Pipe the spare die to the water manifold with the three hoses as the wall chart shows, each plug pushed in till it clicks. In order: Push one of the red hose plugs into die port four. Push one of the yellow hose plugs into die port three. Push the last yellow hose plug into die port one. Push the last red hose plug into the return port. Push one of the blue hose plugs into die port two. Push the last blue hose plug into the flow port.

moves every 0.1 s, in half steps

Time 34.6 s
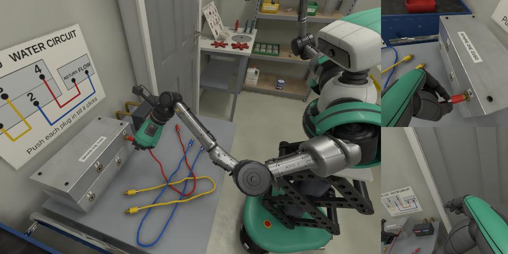C543 R569530481445553435418482555096t515488623i521606624m504606625r487607622l472604602e649588510 L447623366450577540531473591000t515463625i516443626m506457575r490460566l479461560e539613321

L496496502t503474489i506529487r500500497
L496494504t503471486i506532484m500500497l501500497
L492494508m500500497r500500497
L489496511m500500497r500500497l501499497
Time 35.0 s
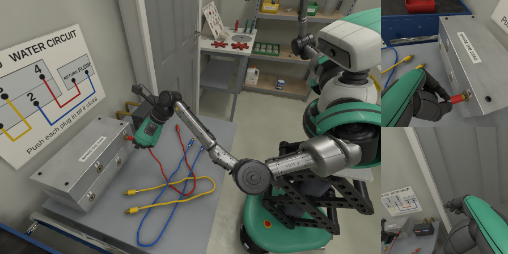C543 R569530481445553435418482555096t515488623i521606624m504606625r487607622l472604602e649588510 L446622367451577540531473591000t515463624i516445626m506457571r490460563l479461557e539612323

L487498511t504471487m500500497
L483500511m500500497r500500497l500500498
L481500511m500500497l500500498
L481500513m501500497r500499497l500500498
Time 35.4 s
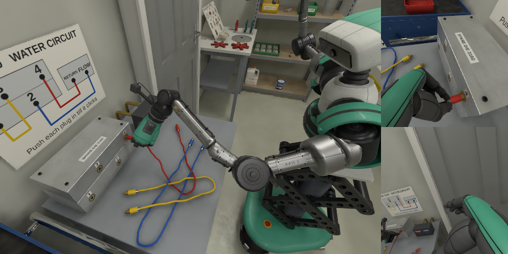C543 R570530481445553435418482555096t515488623i521606624m504606625r487607622l472604602e649588509 L445622368451578539530473591000t515463624i516445626m506456567r490460560l479460554e538611325

L483500511
Lm500500497r500499498l500499498
L490500506
L496500502
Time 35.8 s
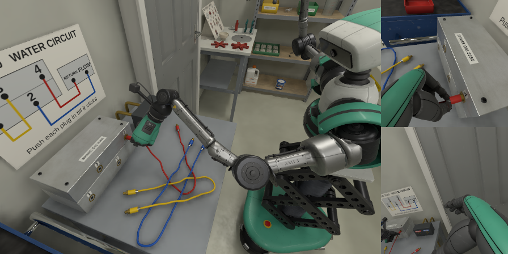C543 R570530481445553435418482555096t515488623i521606624m504606625r487607622l472604602e649588509 L445621367451578539530473591000t514462624i516445626m506456564r490459557l478459552e538611325

L500502502m500499499r500499499l500499499
L502500502
hold
L500500504
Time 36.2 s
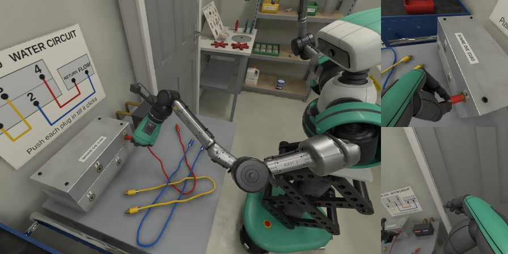C543 R569530481445553435418482555096t515488623i521606624m504606625r487607622l472604602e649588510 L445622367451577540531473591000t514462624i516445626m506455563r490458556l478458551e538612324

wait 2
L498500504t504475489i506528487m500500501r499499500l500500501
L496500504t502491496i502511495m500502503r500501502l501502502
L498498504t501509499i499490499m500501506r500502507l501503505
L498494502t501515500i499482500m500501510r500501505l501502507
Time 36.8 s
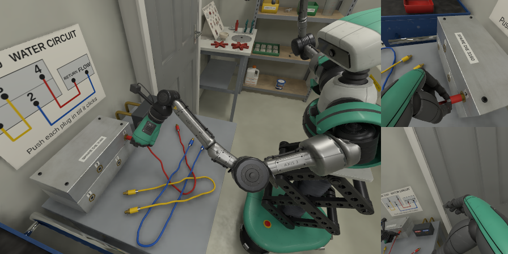C543 R569530481445553435418482555096t515488623i521606624m504606625r487607622l472604602e649588510 L445622368451577540531473591001t515465623i516441625m506457567r490460560l479461554e538611324

L502484498t501517501i499483499r500501504
L508476492t500511501r500500502
L511468485t500503500i500498499r500500502l500500502
L515464475500498502500i500501500r500500502
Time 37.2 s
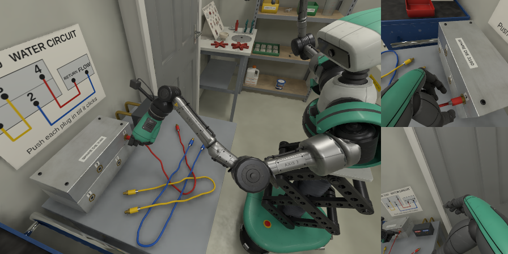C543 R569530482445553435418482555096t515488623i521606624m504606625r487607622l472604602e649588510 L447615365450577540531473591021t515478624i515428625m506457574r490459564l479461559e538610322

L524468455496490504500r500500502
L533478434490480506500r500500502e512500451
L536496424486474507500
L534512422484472507500
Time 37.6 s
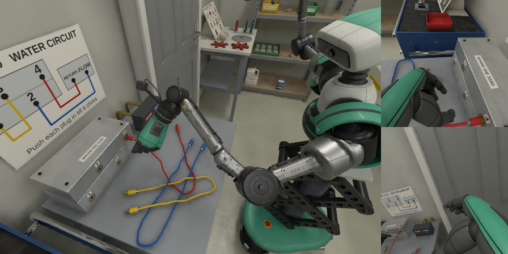C543 R569530482445553435418482555096t515488623i521606624m504606625r487607622l472604602e649588510 L453613352442577527519481596020t515478624i515428625m506457574r490460566l479461560e540610314

L528526426484470507500
L526532429484470507500
L523538431484470505500
L519542431484470505500
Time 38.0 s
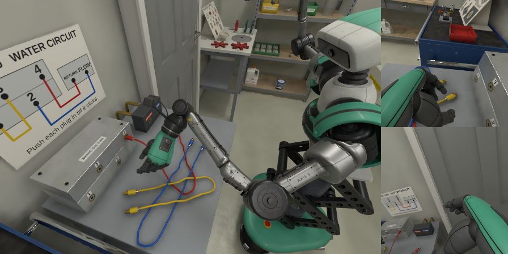C543 R569530482445553435418482555096t515488623i521606624m504606625r487607622l472604602e649588510 L458621334434575502496493600020t515478624i515428625m506457574r490460566l479461560e546614305

L511550437484472503500
L503556448486476503500e511510487
L496548464490484501500
L493534482496492500500
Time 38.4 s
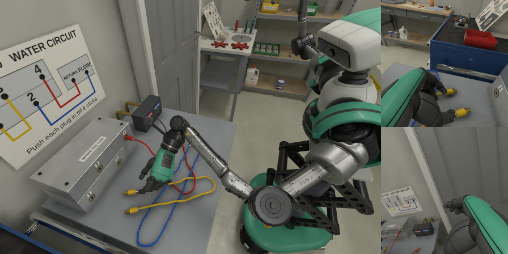C543 R569530481445553435418482555096t515488623i521606624m504606625r487607622l472604602e649587510 L458630326434574489484500599020t515478624i515428625m506457574r490460566l479461560e547616303

L494518496
hold
hold
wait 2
L488510503
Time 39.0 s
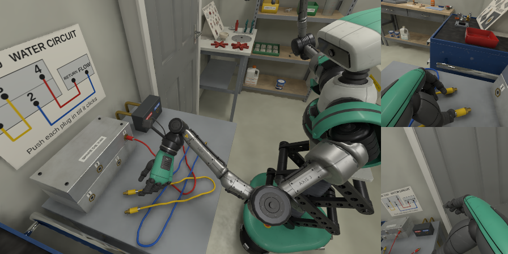C543 R569530482445553435418482555096t515488623i521606624m504606625r487607622l472604602e649587510 L457632326434574489484500599020t515478624i515428625m506457574r490460566l479461560e547617304

L476524505
L468536506
L466540506
L472540505
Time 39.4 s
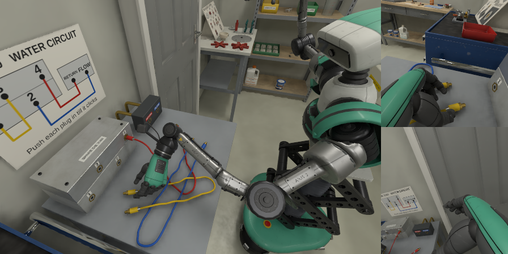C543 R569530482445553435418482555096t515488623i521606624m504606625r487607622l472604602e649587510 L451639327434575489483500599020t515478624i515428625m506457574r490460566l479461560e546619308

L480536505
L490528502
L496518500
L500508500
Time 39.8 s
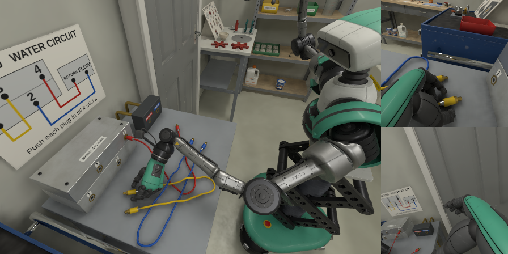C543 R569530482445553435418482555096t515488623i521606624m504606625r487607622l472604602e649587510 L448644327434574489483500599020t516478624i515428625m506457574r490460566l479461560e545620311

Li500501500
L500506500t499494499i500507499m500500499r500500499l500500499
Lt500488498i501512498m500500497r500500497l501500497
Lt500485497i501515497
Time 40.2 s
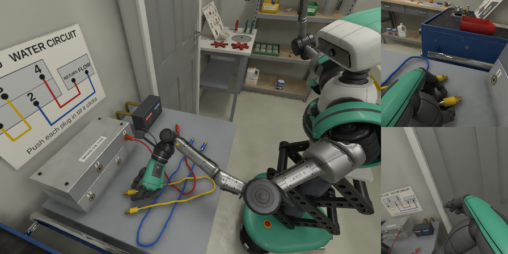C543 R569530482445553435418482555096t515488623i521606624m504606625r487607622l472604602e649588510 L448644327434574489483500599013t517473623i516433625m506457573r490460565l479461559e545620311

Lt500491498i501509498m500500497r500500497
Lt499492498i500507498m500500497r500500497l501500497
L500500500t500488496i502511496m500500497
Lm500500497r500500497
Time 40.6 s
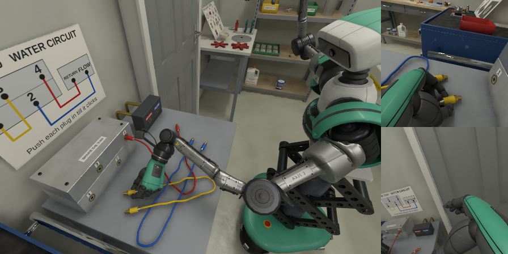C543 R569530482445553435418482555096t515488623i521606624m504606625r487607622l472604602e649588510 L448645327434574489484500599003t517466622i516440623m507457569r490460561l479461555e545620311

Lt500487496i502513496m500500497r500500497l500500498
Lt499493499i500507499m500500497l500500498
Lt498498500i499502500m500500497r500499497l500499498
Lt499497500i500503499
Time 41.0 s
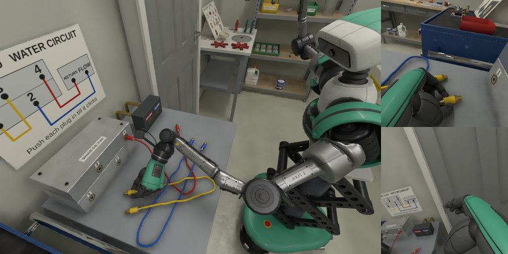C543 R569530482445553435418482555096t515488623i521606624m504606625r487607622l472604602e649587510 L448644327434574489484500599003t517466623i516440624m507457565r491460558l479461553e545620311

Lt500494498i501506498m500499498l500499499
Lt500492498i501508498r499499499l500499499
Lt500490497i501510497m500499499
L500498500t500489496i501511496m500499499r499499499l500499499
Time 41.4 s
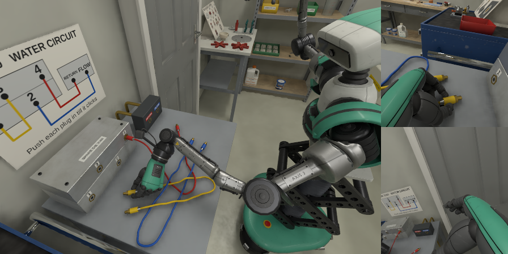C543 R569530482445553435418482555096t515488623i521606624m504606625r487607622l472604602e649587510 L448644327434574489484500599003t517466623i516440624m507456563r490458557l479459551e545620311

L500494500t500487495i502513495r500498499
L500488500t501490496i502510496
Lt500494499i501507499l500499500
Lt500496499i500504499
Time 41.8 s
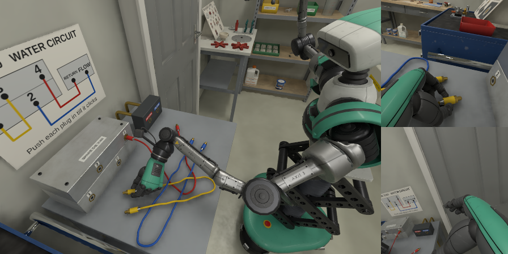C543 R569530482445553435418482555096t515488623i521606624m504606625r487607622l472604602e649587510 L448643327434574489483500599003t516466623i516440624m507455562r490457556l478458551e545620311

hold
L500498500t500493499i501506498
hold
hold
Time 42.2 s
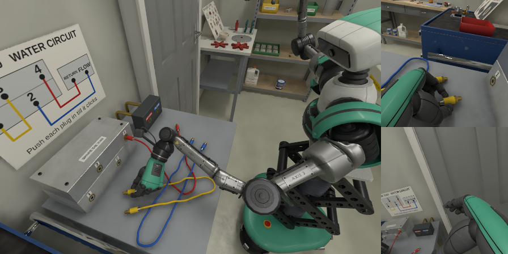C543 R569530482445553435418482555096t515488623i521606624m504606625r487607622l472604602e649587510 L448643327434574489483500599004t516466624i516440624m507455562r490457556l478458551e545620311

hold
L500498500
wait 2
L498498498
L487492487498496502500t502491497i502509497
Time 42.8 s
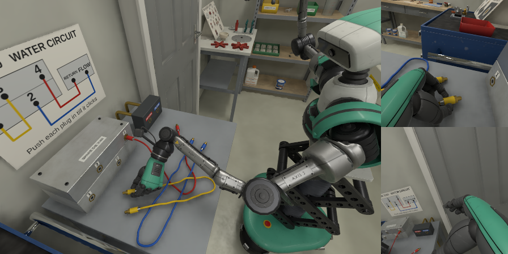C543 R569530482445553435418482555096t515488623i521606624m504606625r487607622l472604602e649587510 L448642327434574489483500599004t516466624i516440624m507455562r490457556l478458551e545619312

L473486475498490506500t502490497i502510497
L458484464499482510500i501510497
L450486456497478512500
L446490453496482508500t501489497i501511497
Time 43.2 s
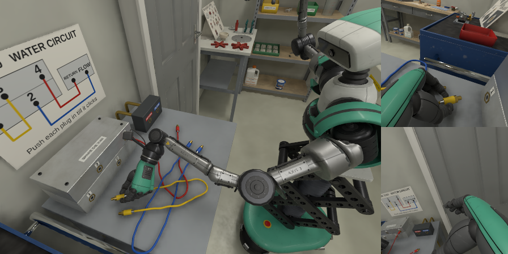C543 R569530482445553435418482555096t515488623i521606624m504606625r487607622l472604602e649587510 L440640320432570480473500596003t516466624i516440624m507455562r490457556l478458551e541616318

L448492453498488506500t501486495i502514495
L456494458t502484494i503516494
L466496470500500502500t502481493i503519493
L488488491502510502500t503479492i504521491
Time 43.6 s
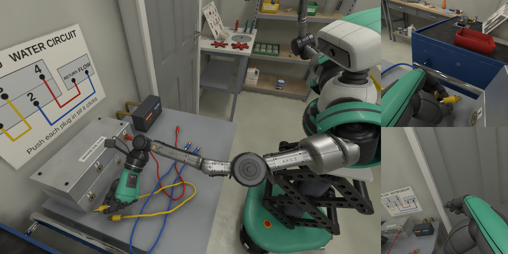C543 R569530482445553435418482555096t515488623i521606624m504606625r487607622l472604602e649587510 L431639311431569476468500595002t516465624i516440625m507455562r490457556l478458551e538610327

L507480514504518506500t503477491i504523490e515516439
L519476523504526506500t503477490
L519476525506530506500t503476490i503524489
L517476525506532506500
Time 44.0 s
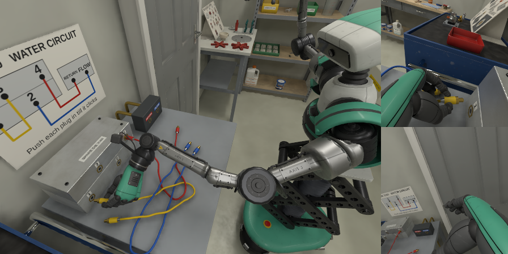C543 R569530481445553435418482555096t515488623i521606624m504606625r487607622l472604602e649588510 L433634316426566490484496599001t515464623i520441625m507455562r490457556l478458551e542613314

L513476525508532506500
L511478525508534506500
L509478524508534504500
L507478524508532504500
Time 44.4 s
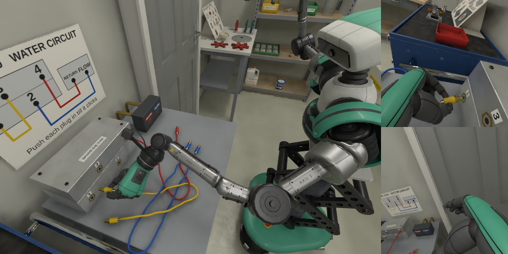C543 R569530482445553435418482555096t515488623i521606624m504606625r487607622l472604602e649588510 L435630322424564512507490599002t516465624i516441624m507455562r490457556l478458551e547615303

L503478526508532504500
L501478528508532504500t504482494i503517494
L499478528508530502500t503490497i502510497
L497480524506522502500
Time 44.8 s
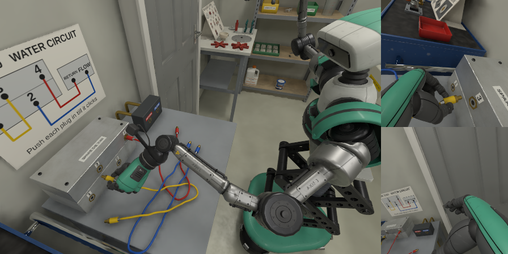C543 R569530482445553435418482555096t515488623i521606624m504606625r487607622l472604602e649588510 L435625329428560534531485594003t518465624i516440625m507455562r490457556l478458551e550614297

L495484518504514500500t501490497
L497490512
L498496504502502500500
L500500500
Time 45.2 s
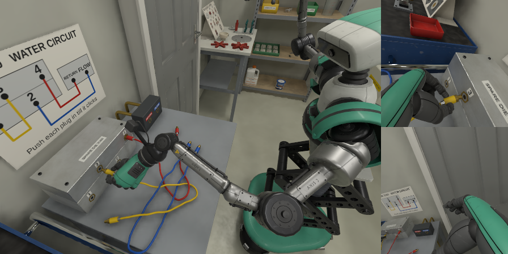C543 R569530482445553435418482555096t515488623i521606624m504606625r487607622l472604602e649588510 L435623332430560538535483592003t518466624i516440625m507455562r490457556l478458551e550613297

hold
hold
hold
L500500500
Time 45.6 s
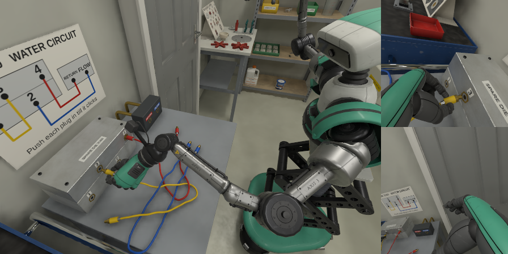C543 R569530482445553435418482555096t515488623i521606624m504606625r487607622l472604602e649588510 L435623332429560538535483592003t518466624i516440625m507455562r490457556l478458551e550613297

hold
hold
L498500500498504498500
L494502502498506496500
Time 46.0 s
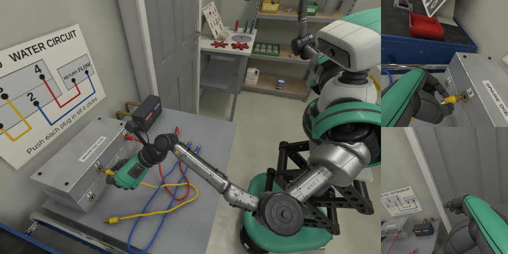C543 R569530482445553435418482555096t515488623i521606624m504606625r487607622l472604602e649588510 L434623332430560538536483592003t518466624i516440625m507455562r490457556l478458551e550613297

L492502502498506494500
L492500502498504496500
L492498502498502498500
L494498502
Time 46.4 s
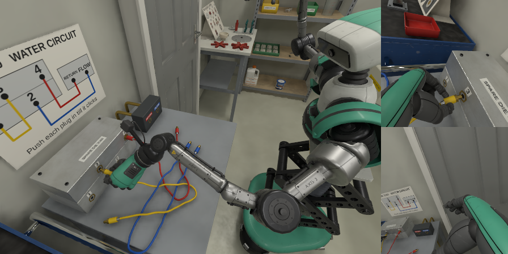C543 R569530482445553435418482555096t515488623i521606624m504606625r487607622l472604602e649588510 L433624332433563540539484591003t518466624i516440625m507455562r490457556l478458551e548613299

L494498502
L494500502
L494500502t499489496
L496498502
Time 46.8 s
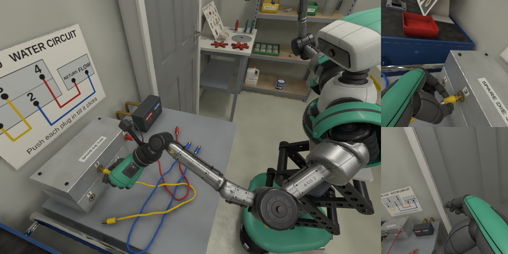C543 R569530482445553435418482555096t515488623i521606624m504606625r487607622l472604602e649588510 L432624333433563540539484591003t517466624i516440625m507455562r490457556l478458551e547613300

Lt501487495i502513495
Lt502484495i503516494
L498500502t502482494i503518493
Lt502479492i503521491
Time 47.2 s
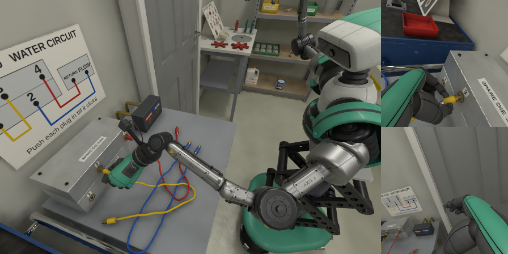C543 R569530481445553435418482555096t515488623i521606624m504606625r487607622l472604602e649588510 L432624333433563539538484591002t516465624i516441625m507455562r490457556l478458551e547613301

L498498502500500498500t503474489i504525488
L496494502498502490500t503473488i505526488
L494490502493502480500
L492488504491502474500i505526488
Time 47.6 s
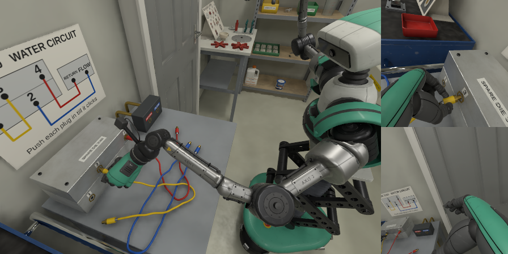C543 R569530481445553435418482555096t515488623i521606624m504606625r487607622l472604602e649588510 L431623332438568538538483591001t516464624i516441625m507455562r490457556l478458551e545611303

L492490506491502474500
L492494506
L494496506498500494500
hold
